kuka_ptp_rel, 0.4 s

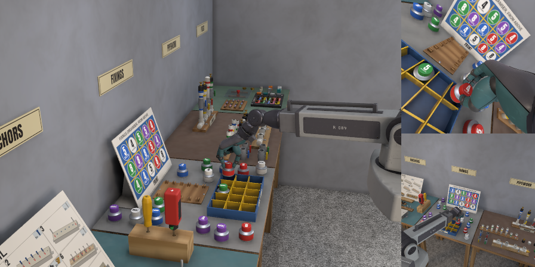R joints 20 83 46 17 -49 -29, 650 -166 896, 0 -1 -100, 100 2 0, 25, tips 15 26 122, 24 66 123, 6 67 122, -7 28 64, -17 31 57. Torso joints 657. Base. Camera 428 1379 1639, 20 -91 -36, -98 -21 -1

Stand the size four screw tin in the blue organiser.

PTP_REL {A1 0.06, A2 -0.85, A3 2.3, A4 0.55, A5 0.17, A6 -2.10}
GRIP(10.4)
